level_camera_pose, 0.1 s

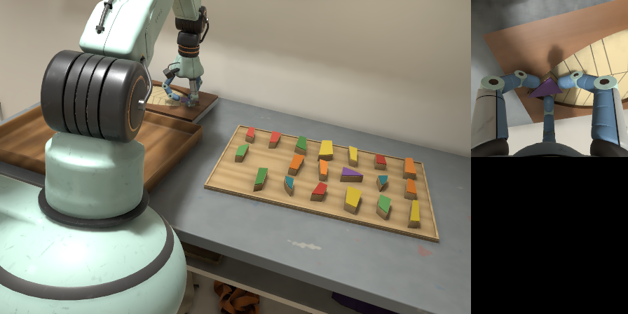R -96 565 1241, -3 100 2, -47 -3 88, 34, tips 0 -26 132, 21 12 132, -22 12 133. Base. Camera 600, 5 51 86, 100 -10 0
R476641560497600502453497588034t500500500i500500500m500500500 B500500500

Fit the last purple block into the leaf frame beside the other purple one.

R476640560497600502453497588037t500498500i503502500m498502500
